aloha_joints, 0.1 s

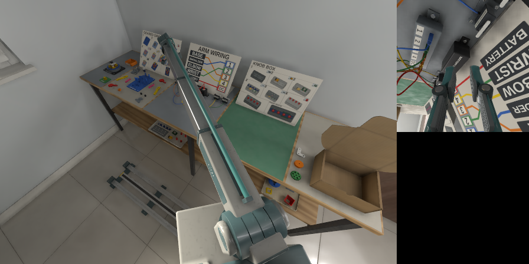R joints -10 95 288 295 -24 -105 108, 1050 78 958, -11 -42 -90, 97 -23 -1, 20. Torso joints 579. Base. Camera 28 156 1561, 60 -11 -79, -19 -98 0
[-0.166, 1.662, 0.288, 0.295, -0.418, -1.832, 1.892, 0.21, 0.579, 0.000, 0.000, 0.000]

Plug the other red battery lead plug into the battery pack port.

done
